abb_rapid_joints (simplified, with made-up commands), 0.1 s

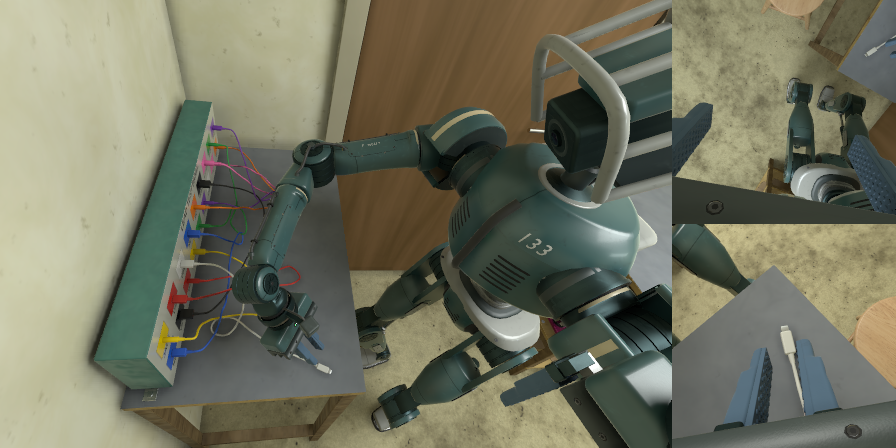R joints 76 18 -87 75 115 -79 -84, 428 25 72, -44 42 -79, 69 72 0, 22. L joints 158 52 -118 98 -47 112 -135, 340 279 445, 0 0 -100, 0 -100 0, 110. Torso joints 414. Base. Camera 560 211 740, -33 -55 -76, -93 34 15
T_ROB_R: MoveAbsJ [75.9,17.7,-87.0,75.0,114.7,-79.4,-83.6], v10, fine, tool0;
T_ROB_R: g_MoveTo 21.7;
T_ROB_L: MoveAbsJ [158.0,51.6,-118.1,98.1,-46.7,112.2,-135.1], v10, fine, tool0;
T_ROB_L: g_MoveTo 110.0;
Set_torso [413.6];
Set_base [0.0,0.0,0.0];

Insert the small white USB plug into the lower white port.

T_ROB_R: MoveAbsJ [73.9,15.5,-87.8,73.3,113.2,-79.0,-86.1], v200, fine, tool0;
T_ROB_L: MoveAbsJ [158.0,51.6,-118.1,98.1,-46.6,112.2,-135.1], v10, fine, tool0;
Set_base [0.2,0.0,0.0];
